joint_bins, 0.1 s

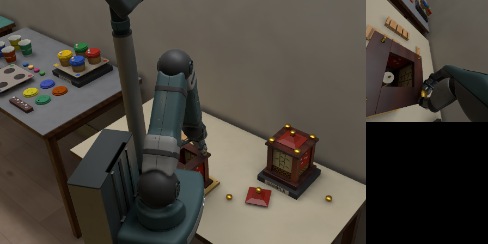R joints -91 39 123 -22 -26, 52 509 187, 26 10 -96, -36 93 0, 16, tips 15 31 124, 24 62 126, 6 61 125. Torso joints 753. Base. Camera 430 -855 1361, -26 77 -59, 96 27 -7

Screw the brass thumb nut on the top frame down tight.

130 128 126 131 150 1 128 130 128 127 126 128 128 127 128 128 128 128 128
